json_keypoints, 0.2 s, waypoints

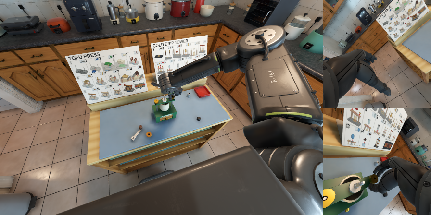R 515 -210 973, -1 1 -100, 63 -78 -2, 30, tips 13 18 104, 20 60 106, 6 60 105, -8 34 53, -19 34 47. L 326 488 1186, 0 0 -100, -100 0 0, 81, tips 13 10 103, 18 -89 104, 3 -89 105, -11 -90 102, -24 -88 86. Base. Head -17 54. Camera 122 -20 1463, 56 -17 -81, -29 -96 0
{"right": {"points": [515.9, -211.5, 1092.6, 499.3, -190.3, 973.0, 530.7, -229.3, 972.2], "thumb": [13.1, 17.6, 104.4], "index": [20.3, 60.2, 105.6], "middle": [5.6, 60.3, 105.3], "ring": [-8.3, 33.6, 53.2], "little": [-18.6, 33.7, 47.2]}, "left": {"points": [326.3, 488.4, 1306.3, 275.7, 488.4, 1186.4, 376.3, 488.4, 1186.2], "thumb": [12.6, 10.3, 103.3], "index": [17.8, -89.0, 104.3], "middle": [3.4, -89.5, 105.3], "ring": [-10.6, -90.1, 102.1], "little": [-23.7, -87.8, 85.8]}, "base": [0.0, 0.0, 0.000], "head": [-0.299, 0.949]}

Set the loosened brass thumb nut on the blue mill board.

{"right": {"points": [516.4, -210.5, 1091.6, 510.4, -186.5, 971.6, 522.7, -234.5, 971.6], "thumb": [12.9, 16.8, 104.5], "middle": [5.6, 60.3, 105.2], "ring": [-8.2, 34.2, 55.7], "little": [-17.6, 32.7, 49.9]}, "left": {"points": [325.8, 489.3, 1305.7, 275.3, 489.1, 1185.8, 375.9, 489.1, 1185.6]}}
